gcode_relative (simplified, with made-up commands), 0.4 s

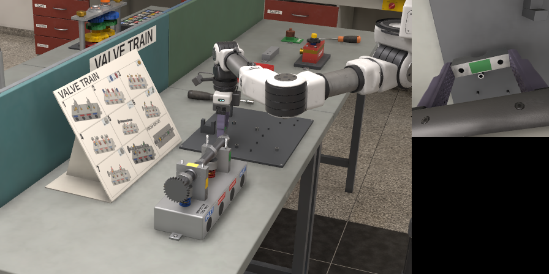R 695 6 921, 0 -1 -100, 16 -99 1, 72. Base. Camera 146 1753 1671, 30 -87 -39, -94 -34 3

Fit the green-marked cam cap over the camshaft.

G91 G1 X-13.6 Y52.0 Z45.7 A0.0 B0.2 C13.3 S61.6
